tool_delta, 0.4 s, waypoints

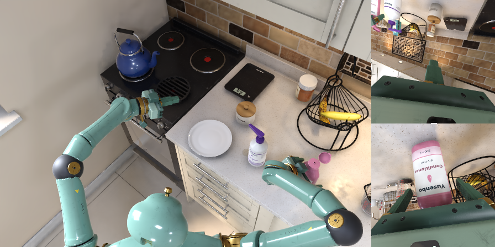R 361 1140 550, 73 62 27, -35 0 94, 109. L -128 967 803, 89 27 38, -39 0 92, 0. Camera 1254, -8 81 58, 100 9 0

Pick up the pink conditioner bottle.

R500500501500500500460 L500500500
